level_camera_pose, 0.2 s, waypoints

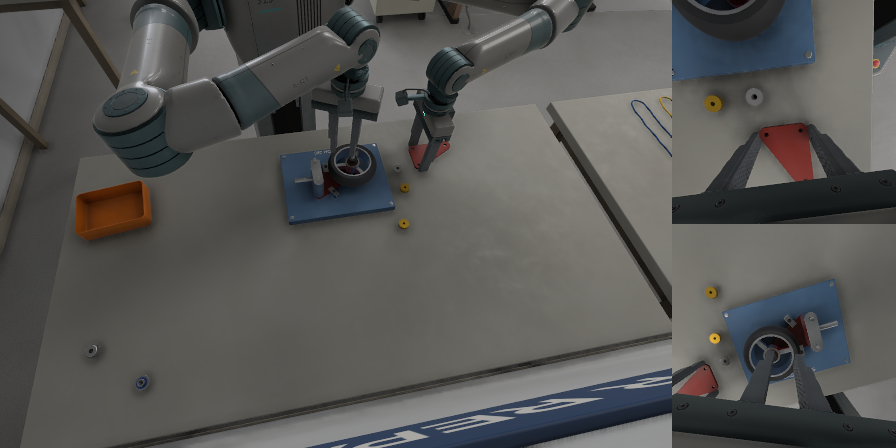R 31 599 513, -1 100 0, -97 -1 24, 32. L 238 715 591, 0 100 0, -21 0 98, 76. Base. Camera 1508, 2 88 47, 100 -2 0
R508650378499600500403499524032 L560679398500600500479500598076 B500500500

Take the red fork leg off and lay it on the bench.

R515650381500600500403500524032 L560679398500600500480500598094
